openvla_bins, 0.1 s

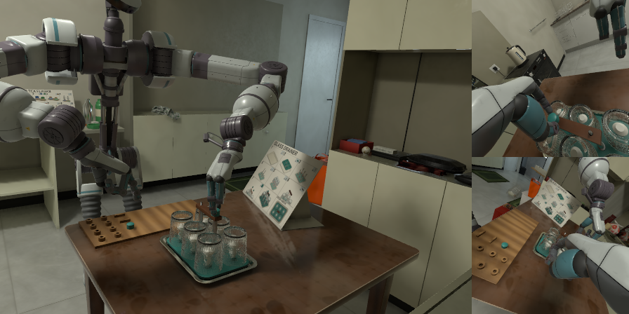R -349 128 950, -7 97 24, 84 -7 54, 0, tips 44 96 117, 40 136 150, 7 50 80. L -57 147 1008, -7 98 20, 20 -18 96, 12, tips 24 -37 153, 23 -82 155, 9 -56 86. Base. Camera 572, 7 -97 -24

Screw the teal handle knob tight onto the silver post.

128 128 128 128 128 128 0 128 128 128 128 128 128 128 128 128 128 128 128 128 128 128 0 127 127 128 128 129 128 128 128 128 128 128 128
